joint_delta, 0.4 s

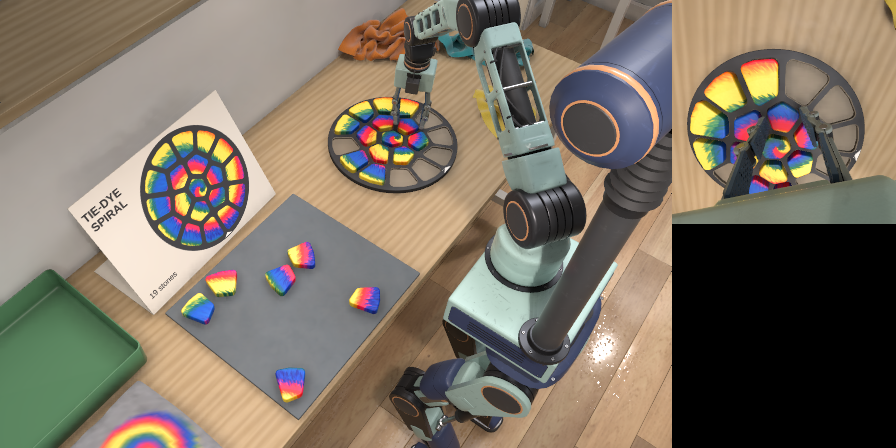R joints 34 52 -3 83 3 45 29, 501 -336 47, 0 0 -100, -92 -40 0, 56. Torso joints 375. Base. Camera -95 760 1224, 36 -47 -80, -79 -61 0

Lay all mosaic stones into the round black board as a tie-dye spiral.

R474458499532501513518522 B500500500
